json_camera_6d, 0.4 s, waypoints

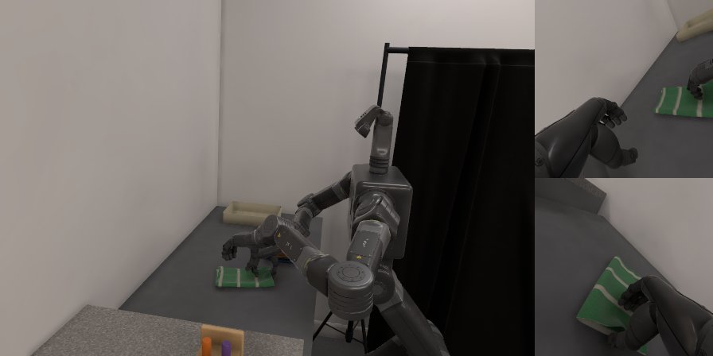R -23 375 1461, -22 95 23, -97 -19 -15, 46, tips 14 3 124, 21 65 126, 4 64 126, -12 67 122, -28 70 109. L -85 265 1190, -26 88 40, 73 45 -52, 52, tips 15 -13 124, 21 -81 125, 4 -81 125, -13 -81 122, -27 -83 109. Base. Camera 760, 6 -96 -26
{"right": {"position": [-0.023, 0.375, 1.461], "rotation": [0.102, 0.256, -0.961, -0.970, -0.191, -0.154], "gripper": 0.046, "thumb": [0.014, 0.003, 0.124], "index": [0.021, 0.065, 0.126], "middle": [0.004, 0.064, 0.126], "ring": [-0.012, 0.067, 0.122], "little": [-0.028, 0.070, 0.109]}, "left": {"position": [-0.085, 0.265, 1.190], "rotation": [0.637, -0.160, 0.754, 0.727, 0.448, -0.520], "gripper": 0.052, "thumb": [0.015, -0.013, 0.124], "index": [0.021, -0.081, 0.125], "middle": [0.004, -0.081, 0.125], "ring": [-0.013, -0.081, 0.122], "little": [-0.027, -0.083, 0.109]}, "base": [0.000, 0.000, 0.000]}

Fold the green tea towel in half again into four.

{"right": {"position": [-0.031, 0.381, 1.463], "rotation": [0.095, 0.262, -0.960, -0.959, -0.235, -0.159], "gripper": 0.027, "thumb": [0.015, 0.005, 0.124], "index": [0.021, 0.055, 0.125], "middle": [0.004, 0.054, 0.125], "ring": [-0.012, 0.059, 0.122], "little": [-0.027, 0.061, 0.109]}, "left": {"position": [-0.086, 0.265, 1.190], "rotation": [0.637, -0.160, 0.754, 0.728, 0.447, -0.520], "gripper": 0.052, "thumb": [0.015, -0.014, 0.125], "index": [0.021, -0.081, 0.125], "middle": [0.004, -0.081, 0.125], "ring": [-0.013, -0.081, 0.122], "little": [-0.027, -0.082, 0.109]}, "base": [0.000, 0.000, 0.000]}
